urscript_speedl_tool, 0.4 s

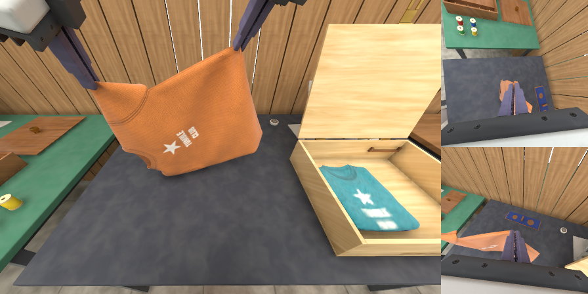R 47 53 434, -33 75 57, 94 18 30, 3. L -273 102 320, -29 86 43, 4 -43 90, 4. Base. Head 0 42. Camera 1287, 0 67 74, 100 0 0

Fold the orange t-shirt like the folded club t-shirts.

speedl(in_tool([0.120, -0.080, -0.001, 0.04, 0.11, -0.07]), a=5) # right
rq_move(255) # right
speedl(in_tool([0.071, 0.046, -0.009, -0.10, 0.07, -0.29]), a=5) # left
rq_move(242) # left
set_base([0.000, 0.000, 0.000])
set_head([0.00, 0.00])
